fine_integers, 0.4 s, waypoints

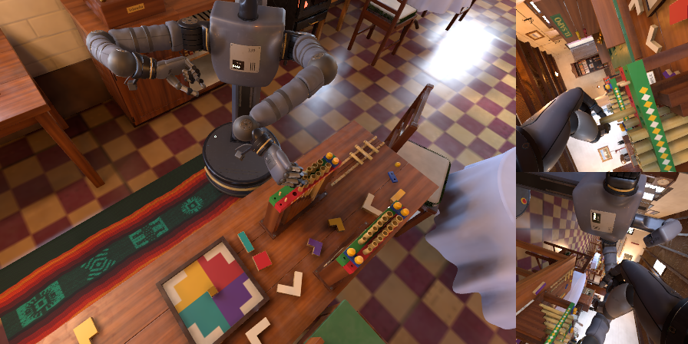R 418 -122 1121, 31 84 -44, -93 35 2, 14, tips 15 27 124, 15 67 125, 6 43 74, -10 40 66, -21 39 60. L 675 227 1059, -5 93 -37, -100 -7 -4, 2, tips 15 -34 124, 16 -58 126, 7 -45 63, -10 -42 56, -22 -42 51. Base. Camera 1093 72 1730, -53 3 -84, -7 99 8
41777,-12177,112102,-11920,17524,7677,1374,1460,2651,12387,1512,6722,12518,622,4329,7399,-974,4023,6612,-2140,3921,5970,67456,22673,105930,-15603,14103,10113,246,1494,-3430,12434,1574,-5823,12574,665,-4528,6287,-987,-4249,5586,-2197,-4200,5054,0,0,0

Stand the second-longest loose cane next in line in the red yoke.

41798,-12163,112094,-11915,17522,7681,1385,1470,2631,12389,1499,6684,12510,614,4351,7416,-985,4004,6591,-2107,3851,5896,67459,22687,102079,-15593,14106,10123,50,1494,-3730,12334,1574,-5523,12474,661,-4525,6269,-997,-4267,5574,-2160,-4203,5043,4,0,2
